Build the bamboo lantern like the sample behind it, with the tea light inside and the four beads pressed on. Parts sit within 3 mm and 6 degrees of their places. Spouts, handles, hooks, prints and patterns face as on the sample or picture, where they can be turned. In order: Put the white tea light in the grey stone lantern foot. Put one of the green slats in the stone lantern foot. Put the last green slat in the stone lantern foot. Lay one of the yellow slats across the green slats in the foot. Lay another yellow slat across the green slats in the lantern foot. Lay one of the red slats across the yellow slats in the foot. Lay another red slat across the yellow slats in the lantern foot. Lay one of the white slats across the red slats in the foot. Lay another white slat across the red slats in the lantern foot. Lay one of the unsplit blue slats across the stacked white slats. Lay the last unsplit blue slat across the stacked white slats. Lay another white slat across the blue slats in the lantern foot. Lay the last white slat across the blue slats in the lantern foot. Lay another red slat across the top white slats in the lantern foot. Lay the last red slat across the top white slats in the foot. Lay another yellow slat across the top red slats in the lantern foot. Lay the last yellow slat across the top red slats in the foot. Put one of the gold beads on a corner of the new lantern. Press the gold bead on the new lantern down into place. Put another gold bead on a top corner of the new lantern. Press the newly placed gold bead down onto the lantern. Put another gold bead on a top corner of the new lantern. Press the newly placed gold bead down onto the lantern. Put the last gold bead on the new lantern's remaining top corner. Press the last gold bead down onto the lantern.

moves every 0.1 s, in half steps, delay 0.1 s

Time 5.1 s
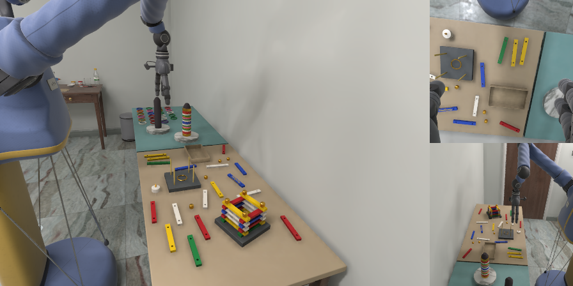C523 R441564544500600500463500593152t500408677i515590678m485590678e460449440

hold
hold
hold
R497498499
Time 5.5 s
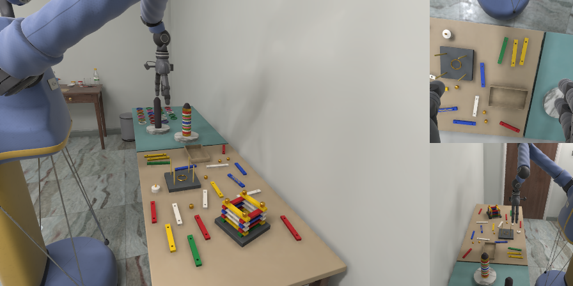C523 R441564544500600500463500593152t500408677i515590678m485590678e460449440

hold
hold
R497498499t500501500i500499500m500499500
R497502488t500509500i500491500m500491500
R497512471t500512500i500488500m500488500
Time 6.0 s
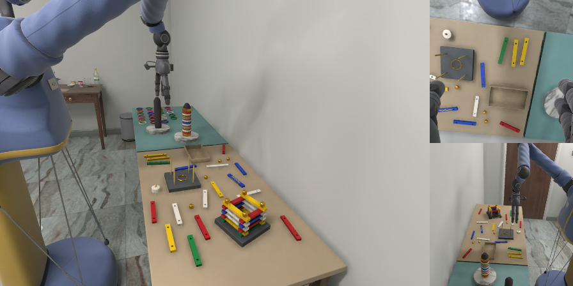C523 R441564544500600500463500593152t500408677i515590678m485590678e460449440

R499544448t500511499i500489499m500489499
R501578432t500508499i500490499m500490499e528548451
R501596425t500507500i500489500m500489500e531558449
R500600423500498500500t500506500i500488500m500488500e530564447
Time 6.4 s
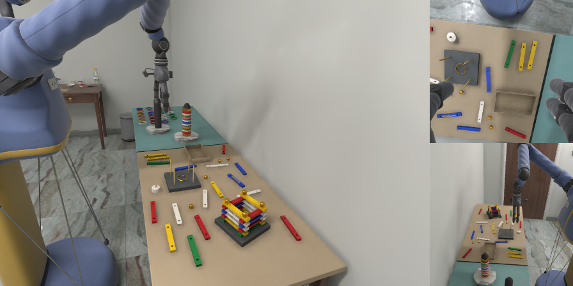C523 R441574533500600500463500593131t500422676i515575678m485575678e463455432

R500600423t500506500i500488500m500488500e527568446
R499598422t500507500i500488500m500488500e525570443
R499596422t500508500i500488500m500488500e522572443
R500596423t500508500i500488500m500488500e520572439
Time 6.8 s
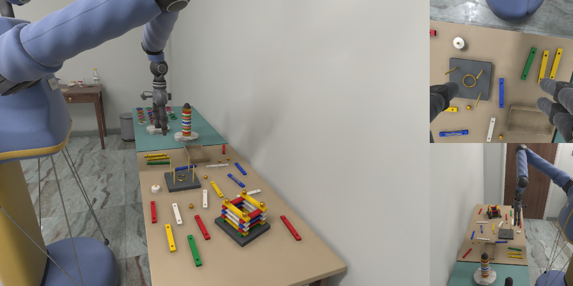C523 R442596516500600500462500593108t500430677i515561678m485561678e469468420

R500598423t500509500i500488498m500488498
R500600423499498498500t500509500i500488493m500488493
R500598423t500510500i500488488m500488488e510578439
R500596423t500510500i500488485m500488485e504576433
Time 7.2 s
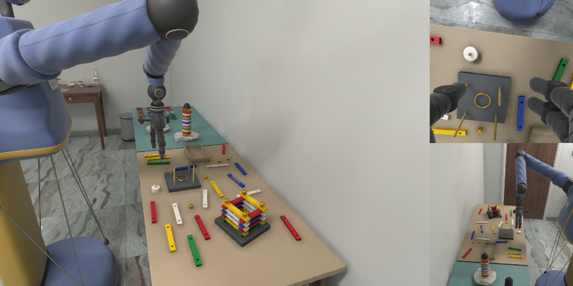C523 R442618499500600500461500592082t500441677i515546676m485546676e473485408

R500596423t500510498i500496492m500496492e500578426
R500592426t500512491i500497494m500497494e495578427
R501572442t500512485i500499497m500499497e492576429
R499548462t500511487i500500499m500500499e490572437
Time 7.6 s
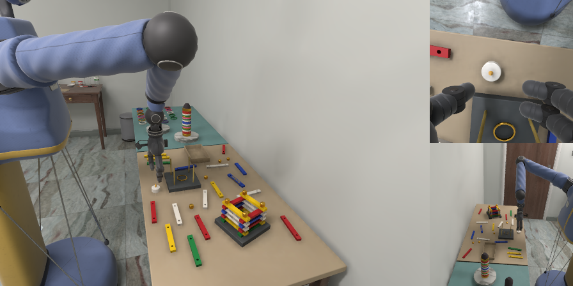C523 R443640482500600500461500592059t500454674i515535662m485535662e473501394

R498522482t500511497i500494498m500494498e493542464
Rt500497504i500499500m500499500e497516488
Rt500499499
Rt500501495i500499499m500499499
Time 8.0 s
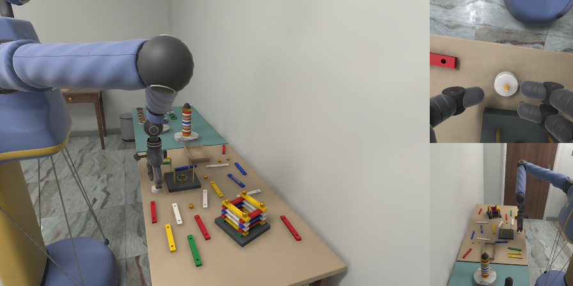C523 R443647477500600500461500592043t500466665i515532660m485532660e472510387

Rt500501496i500501500m500501500
Rt500501496
hold
R497496502
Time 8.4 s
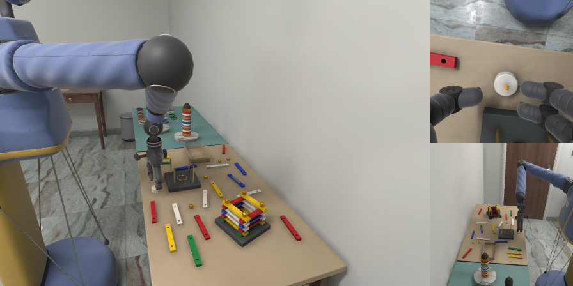C523 R443647477500600500461500592045t500465660i515533660m485533660e472510387

Ri500501500m500501500
R497496502
hold
hold
R493512504500498500500
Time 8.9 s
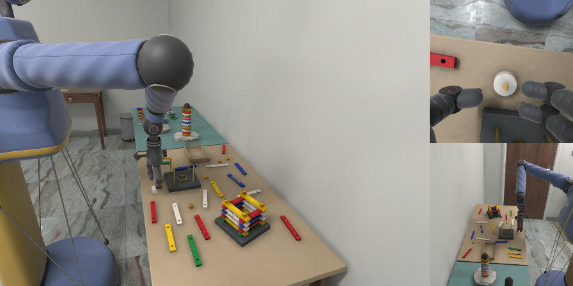C523 R443646477500600500461500592045t500465658i515533660m485533660e472510387

R491528508e503544498
R494536506e502560492
R498538504e500550488
R498528501e497532492
